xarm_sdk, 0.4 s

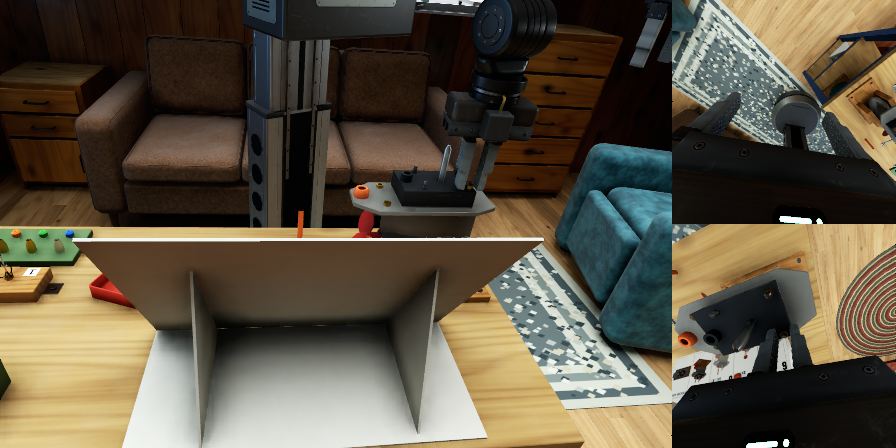R 577 -128 213, 0 0 -100, 59 81 0, 17. L 608 281 368, 0 0 -100, 0 -100 0, 110. Base. Camera 899 -651 484, -64 55 -54, 60 79 8
right.set_servo_cartesian([576.9, -128.3, 212.5, 179.9, 0.1, 143.6])
right.set_gripper_position(134)
left.set_servo_cartesian([608.1, 280.5, 368.4, 180.0, 0.0, 0.0])
left.set_gripper_position(850)
base.move(0.0, 0.0, 0.0)

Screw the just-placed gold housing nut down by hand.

right.set_servo_cartesian([577.0, -128.2, 212.5, 179.9, 0.1, 152.1])
right.set_gripper_position(3)
left.set_servo_cartesian([608.0, 280.4, 368.5, 180.0, 0.0, 0.0])
base.move(0.2, 0.0, 0.0)
